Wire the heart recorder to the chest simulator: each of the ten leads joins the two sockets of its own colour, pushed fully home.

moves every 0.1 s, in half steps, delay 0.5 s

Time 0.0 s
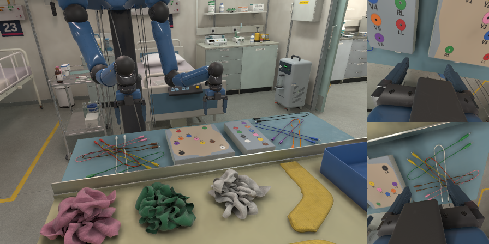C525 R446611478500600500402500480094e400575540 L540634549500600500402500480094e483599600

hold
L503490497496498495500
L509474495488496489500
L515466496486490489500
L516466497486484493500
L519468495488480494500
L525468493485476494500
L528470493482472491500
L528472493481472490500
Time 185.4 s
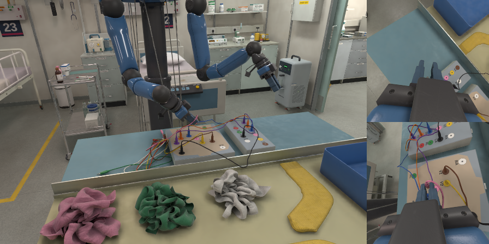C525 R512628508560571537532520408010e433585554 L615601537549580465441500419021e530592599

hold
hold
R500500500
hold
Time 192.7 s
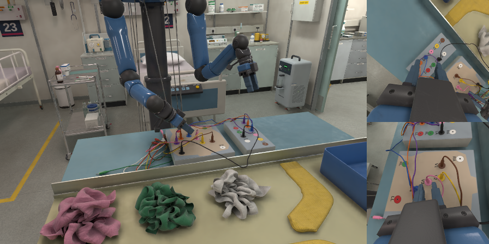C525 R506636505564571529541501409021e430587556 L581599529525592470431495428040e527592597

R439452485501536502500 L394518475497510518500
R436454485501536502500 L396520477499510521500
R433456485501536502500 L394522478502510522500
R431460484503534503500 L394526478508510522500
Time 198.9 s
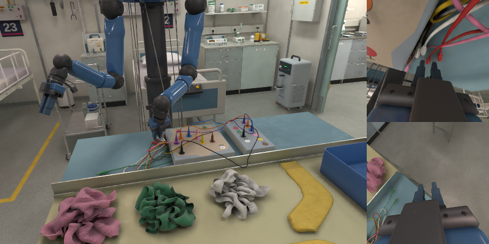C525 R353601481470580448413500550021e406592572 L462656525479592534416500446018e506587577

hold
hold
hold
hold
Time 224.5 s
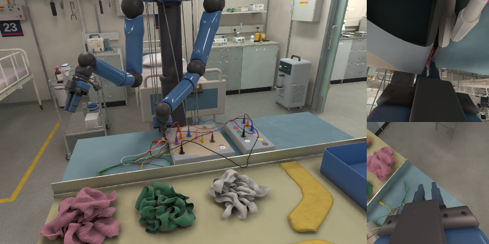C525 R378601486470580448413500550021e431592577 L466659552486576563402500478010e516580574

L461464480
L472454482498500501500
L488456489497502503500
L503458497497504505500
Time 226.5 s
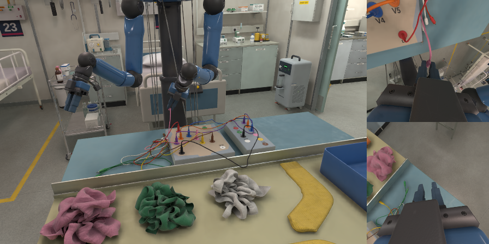C525 R378601486470580448413500550021e431592577 L483620537455586522412453503010e536591595

L599490479467510501500
L600492477469510500500
L600494477470510498500
L600496477473510496500
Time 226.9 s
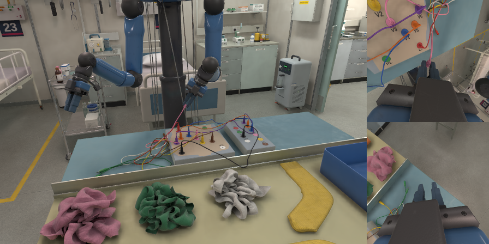C525 R378601486470580448413500550021e431592577 L504616532448585502417449521010e542593605

L600498477473510496500
L602500479475512495500
L601504482477512493500
L601506482478512495500
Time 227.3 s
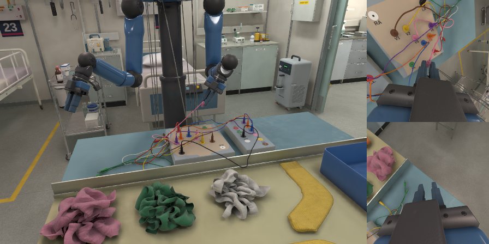C525 R378601486470580448413500550021e431592578 L526613527446583484420455540010e544593610

L599510482480516498500
L597516483483518498500
L594524485483518498500
L591532485483520501500
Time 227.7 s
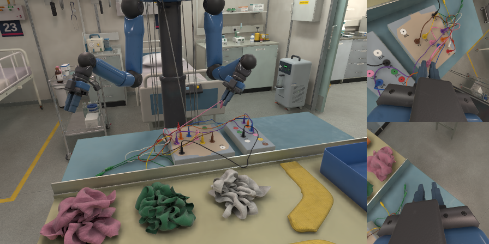C525 R378601486470580448413500550021e431592577 L548613523447580473423467555010e546593607

L580544487485524504500
L568560491485524507500
L546568493480520504500
L525570495473514499500
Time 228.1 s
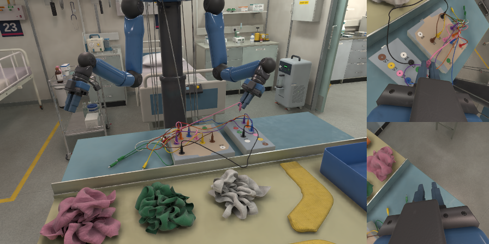C525 R378601486470580448413500550021e431592578 L570616519444577468430477568010e553591599

L510560497475508497500
L503544500480506498500
L500526500486504499500
hold
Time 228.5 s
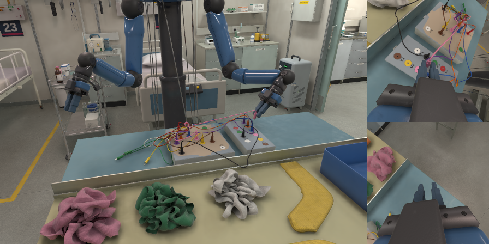C525 R378601486470580448413500550021e431592577 L586627516435570470445484582010e566587590

hold
hold
hold
hold
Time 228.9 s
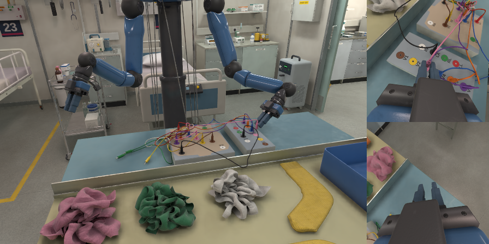C525 R378601486470580448413500550021e431592577 L588639516433565463451499587010e569586589

L500508500
L497516500
L497516500
L500514500503500500500
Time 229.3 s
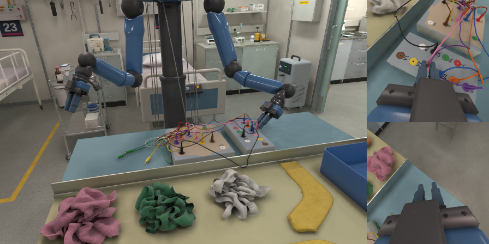C525 R378601486470580448413500550021e431592577 L588640515433564462451500587010e569586590

L503514500
L500512500
L498508501
hold
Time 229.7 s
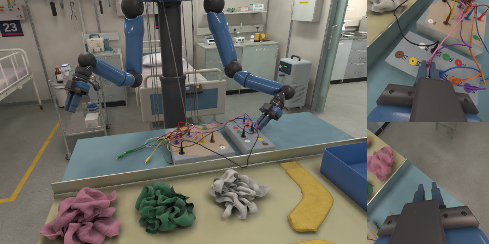C525 R378601486470580448413500550021e431592577 L588642515433564462451500587010e569586589

L498504501500500500500
hold
hold
L498508501502500499500
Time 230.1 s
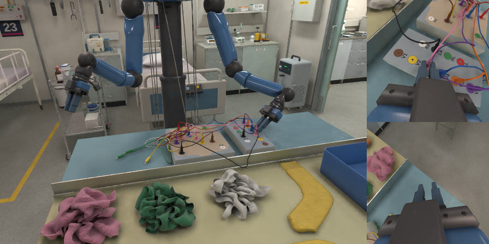C525 R378601486470580448413500550021e431592577 L588645515433564463451500587010e570586588

L500516503
L498518504504500499500
L498520504
L497520503
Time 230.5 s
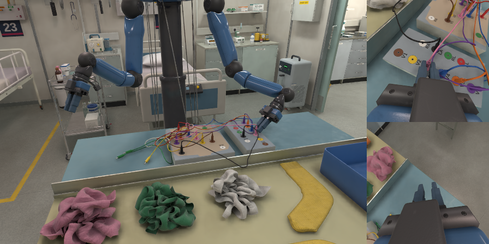C525 R378601486470580448413500550021e431592577 L588645515433564462451500587010e570586589

L497516503
hold
hold
hold
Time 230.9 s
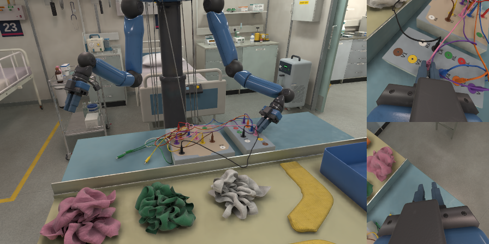C525 R378601486470580448413500550021e431592578 L588646515434565462450500587010e570585588

L498518504505500496500
L497522505
hold
L497522505507500496500
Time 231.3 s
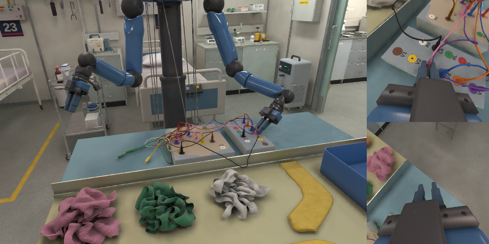C525 R378601486470580448413500550021e431592578 L588647515433564462451500587010e571585588

hold
hold
L497516503505500496500
L497508503503500497500
L498502501502500499500
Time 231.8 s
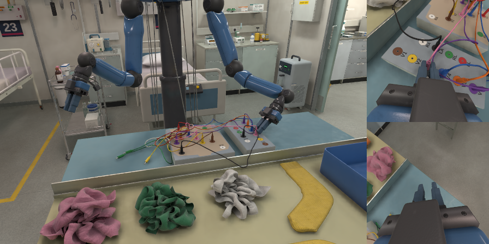C525 R378601486470580448413500550021e431592578 L588647515433564462450500587010e571585588

L498498501
hold
hold
hold
hold
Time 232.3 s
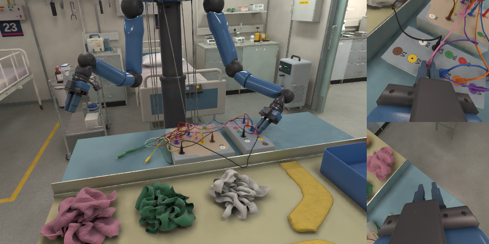C525 R378601486470580448413500550021e431592578 L588647515434565462450500587010e570586588

L500498503498502501510
L500500503
L500500500501500502500
L501500502
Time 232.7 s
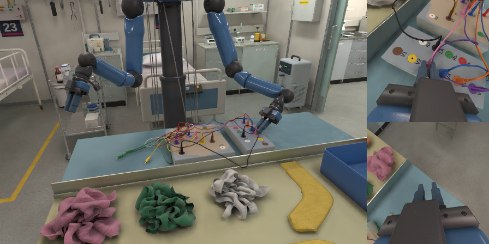C525 R378601486470580448413500550021e431592577 L588647515434565462450500587010e570586589

L511496507
L521490514
L525474515503502497500
L523458515507502496500
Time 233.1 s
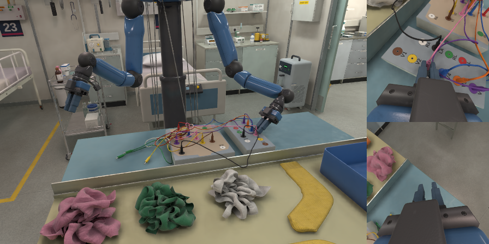C525 R378601486470580448413500550021e431592577 L588647515434565462451500587010e570586589

L509438514512502493500
L489424512515502490520
L464422501514498486500
L443428490512494483500
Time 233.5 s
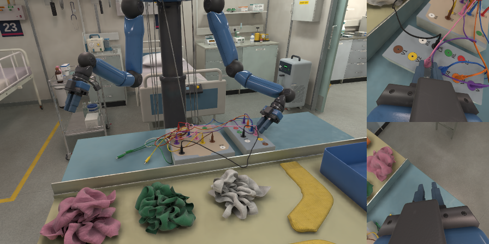C525 R378601486470580448413500550021e431592577 L590646517434565462450499587020e571585589

L426438483507494484500
L418448479506494485500
L413458476506494488500
L412464474506496488500
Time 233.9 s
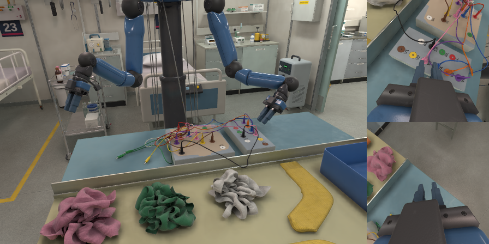C525 R378601486470580448413500550021e431592577 L592633520437571469451495587020e569586590

L409472474507496489500
L408476472510498490500
L406482473510498490500
L406486473508498488500
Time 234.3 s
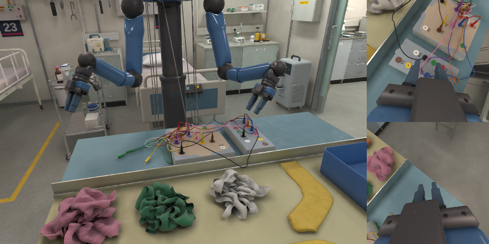C525 R378601486470580448413500550021e431592577 L577619517449581472446496584040e559590593

L406490473508498488500
L406494473510498487500
L406500473511498486500
L408502472513498487500
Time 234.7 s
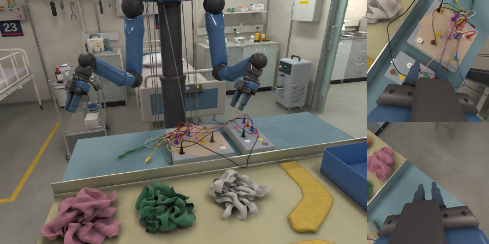C525 R378601486470580448413500550021e431592577 L557612511458587475444496582040e552590593

L408506472514498486500
L407512475515498483500
L409518477515498480500
L411522477516498479500
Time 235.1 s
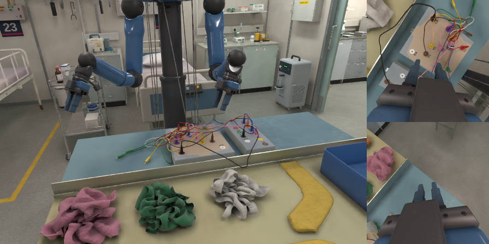C525 R378601486470580448413500550021e431592577 L536610505467593481441496581040e546590588

L423526478518496478500
L436530482518494475500
L457532489511494478500
L477532493503494482500
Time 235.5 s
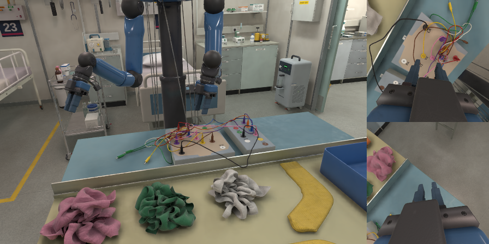C525 R378601486470580448413500550021e431592577 L515612498479597491439494579040e538586577

L493520498498496488500
hold
L501500502500500500500
hold
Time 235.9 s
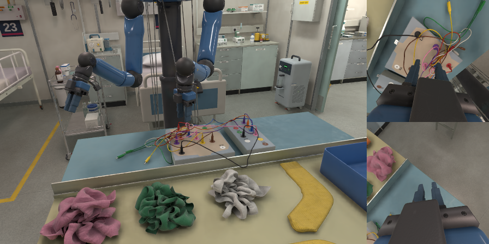C525 R378601486470580448413500550021e431592577 L498618494498600505436495577040e526577564

hold
L487502513
L476506527
L473508533
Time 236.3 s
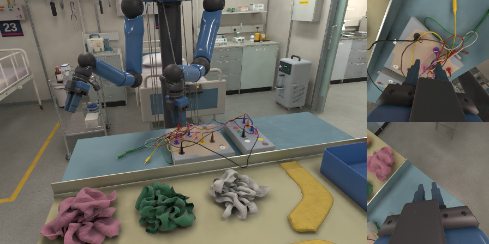C525 R378601486470580448413500550021e431592577 L495623493507600506433500575040e522575562

L473506533
L473506533
L474506529
L484504515
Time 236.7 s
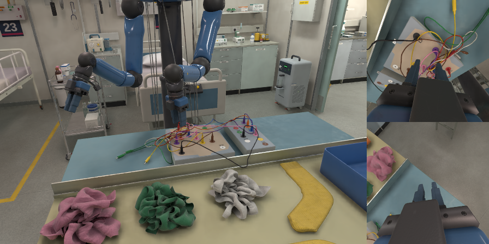C525 R378601486470580448413500550021e431592578 L494623494507600506433500575040e522575563

L497502505
hold
hold
L501488502498492501483
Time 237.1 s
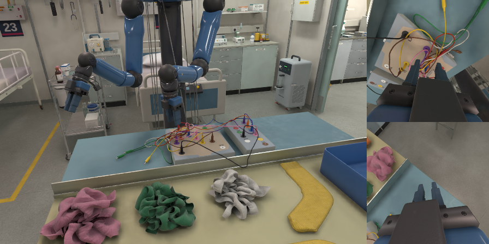C525 R378601486470580448413500550021e431592577 L488624500507600506434500575040e520578568

L501478504496480501500
L501478507494472502500
L502480509490468503500
L503480510488464504500
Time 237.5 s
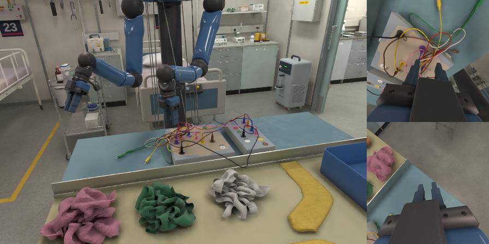C525 R378601486470580448413500550021e431592577 L485625503507600506434500575040e520578569

L504482512489464506500
L504484515491466508500
L505486516491466508500
L507490518492464506500
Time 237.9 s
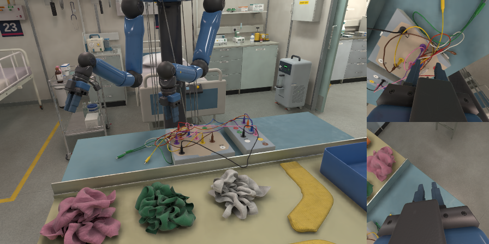C525 R378601486470580448413500550021e431592577 L486622504505600504424501565031e520579570

L505494519494464505500
L506500521497466505500
L508504522499466506500
L506506521501464504500
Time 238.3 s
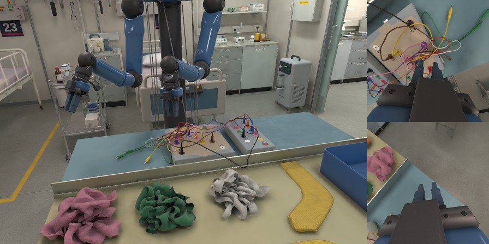C525 R378601486470580448413500550021e431592577 L486618506501600497411502545023e523583576

L506510521503464503500
L507514518503466503500
L505516516501466502500
L504518515500464503500
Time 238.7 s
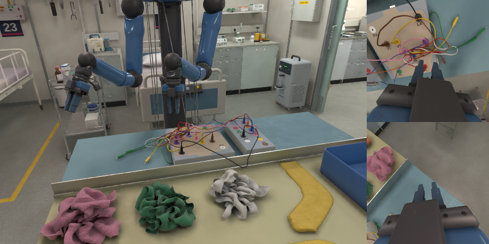C525 R378601486470580448413500550021e431592577 L488616511497600491401499516023e526586581

L504518512498464507500
L504520512496466508500
L503520510495466507500
L502522509498464507500
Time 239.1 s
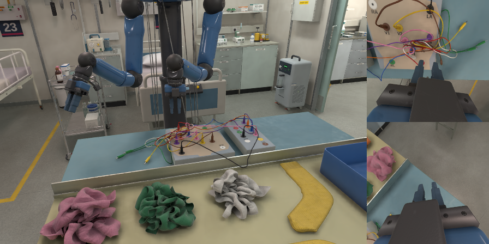C525 R378601486470580448413500550021e431592577 L489619515497600491401496489023e528588586

L501522504498466507500
L501522502498470507500
L501524502498476507500
L501532502498486504500
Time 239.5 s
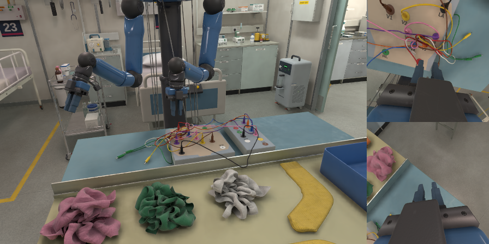C525 R378601486470580448413500550021e431592577 L490623518495599489408492462023e531589590

L501540502
L501538502
L503534503
L505522506
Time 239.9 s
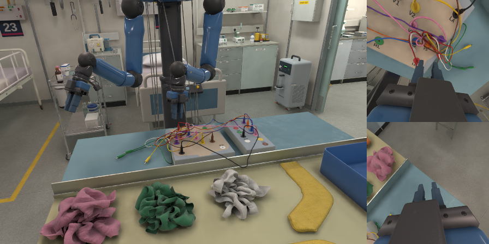C525 R378601486470580448413500550021e431592577 L491628519494599486421486440023e533591594

L509512511
L515506516
L521504519
L521502519
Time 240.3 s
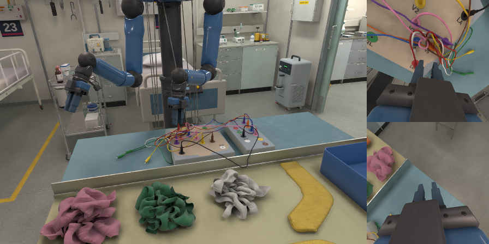C525 R378601486470580448413500550021e431592577 L491636519493599484425484435023e534591597

L518500516
L517502512
L514502507
L509502505
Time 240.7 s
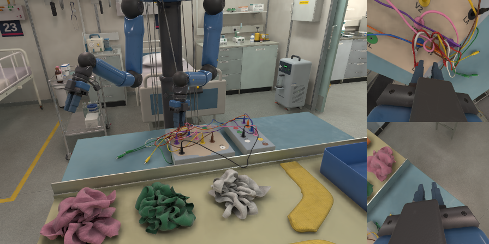C525 R378601486470580448413500550021e431592577 L493639521493598484425484435023e536592600

hold
hold
L509502505506498495500
L513504510511494488500
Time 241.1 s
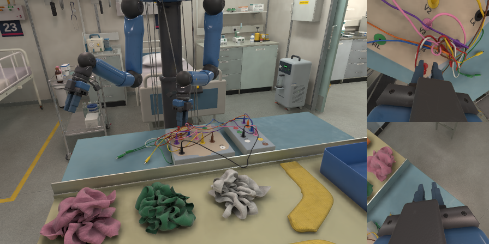C525 R378601486470580448413500550021e431592577 L496640524492598484425484435023e539592604

L515506516514490486500
L517506517517488486500
L521508519520488484500
L522506521519488482500
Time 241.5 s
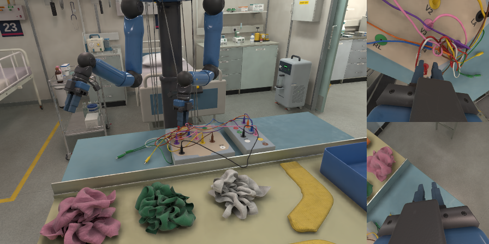C525 R378601486470580448413500550021e431592577 L497640525492598484426483435022e539593604

L523506522517490483500
L523506522515492487500
L521504519511496491500
hold
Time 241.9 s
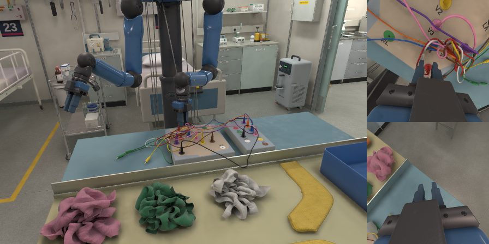C525 R377601486470580448413500550021e431592577 L498641527501600494431497428021e537592600

hold
L521506516507502499500
L520512515511502501500
L523514512513502503500
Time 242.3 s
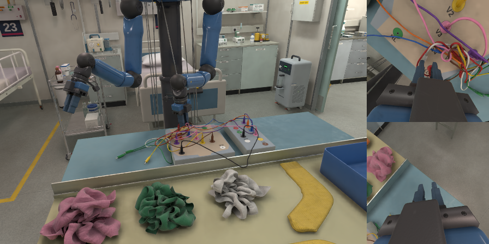C525 R377601485470580448413500550021e430592577 L499642528509599504437509423020e534591596

L526512510510502502500
L529510510508504501500
L529510510507504499480
hold
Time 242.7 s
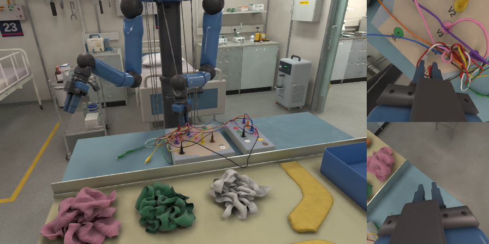C525 R377601485470580448413500550021e431592577 L499643528508599506438510422020e534591595

hold
hold
hold
hold
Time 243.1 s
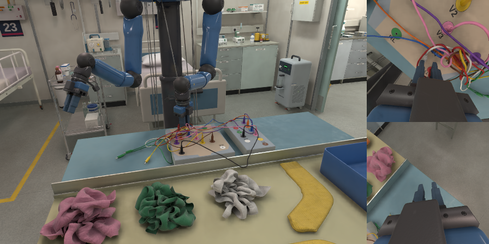C525 R377601486470580448413500550021e431592578 L500644527504599511437511423019e534590593

hold
hold
hold
hold
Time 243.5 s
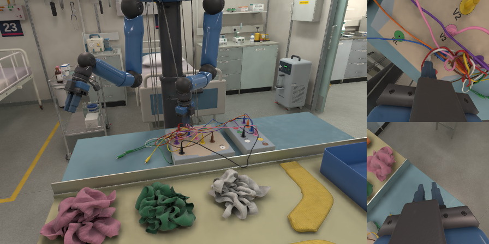C525 R378601486470580448413500550021e431592578 L502644528504599512437512423000e534591593

hold
hold
hold
hold
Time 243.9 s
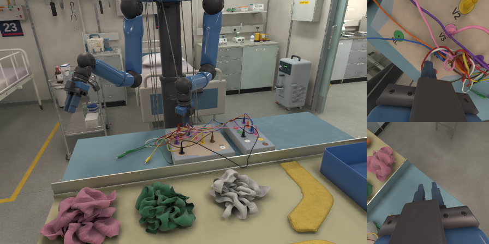C525 R377601486470580448413500550021e431592577 L502644528504599512437512423000e534590593

hold
hold
hold
hold
